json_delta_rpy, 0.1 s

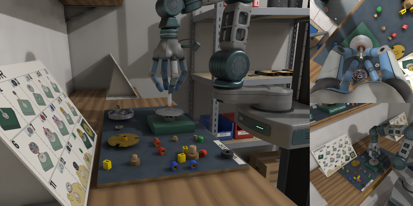R 462 -25 1021, 1 0 -100, 100 1 1, 34, tips 0 -27 158, 27 0 158, 0 27 158, -26 0 158. Base. Camera 693 725 1154, -23 -94 -24, -97 24 -2

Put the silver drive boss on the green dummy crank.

{"arm": {"position": {"x": 8.2, "y": -13.5, "z": 8.7}, "rotation": {"roll": 0.0, "pitch": 0.2, "yaw": -1.1}}}
